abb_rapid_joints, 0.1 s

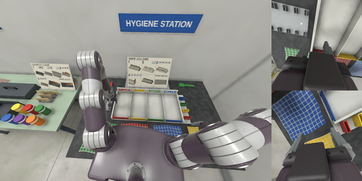R joints 64 14 66 79 22 44 -161, 229 -397 133, 9 42 -90, 98 -21 0, 92. L joints 16 51 -7 133 -22 -1 12, 377 274 132, 8 2 -100, 10 -99 -1, 50. Torso joints 833. Base. Camera 15 4 873, 57 9 -82, 16 -99 0
T_ROB_R: MoveAbsJ [63.6,14.5,65.5,78.8,22.5,43.8,-161.0], vmax, fine, tool0;
T_ROB_R: g_MoveTo 91.5;
T_ROB_L: MoveAbsJ [16.0,50.9,-7.3,132.6,-22.0,-0.8,12.0], vmax, fine, tool0;
T_ROB_L: g_MoveTo 49.6;
Set_torso [833.3];
Set_base [0.0,0.0,0.0];

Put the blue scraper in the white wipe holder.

T_ROB_R: MoveAbsJ [63.5,15.1,65.3,78.3,22.4,44.0,-160.8], vmax, fine, tool0;
T_ROB_L: MoveAbsJ [15.5,51.1,-7.6,132.4,-22.0,-0.4,12.4], vmax, fine, tool0;
Set_base [-9.2,51.3,-5.1];
